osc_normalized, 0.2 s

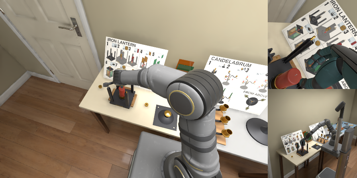R 403 365 166, 1 0 -100, 95 30 1, 33, tips 13 16 104, 20 62 105, 5 62 105. Base. Head 16 56. Camera 7 180 748, 54 15 -83, 28 -96 0

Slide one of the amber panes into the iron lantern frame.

[0.116, -0.200, 0.123, 0.001, -0.015, -0.059, 0.35, -0.005, -0.020, 0.005, 0.000, -0.020, 0.000, 0.000, -0.020, 0.005, 0.000, 0.000, 0.000, 0.000, 0.000]
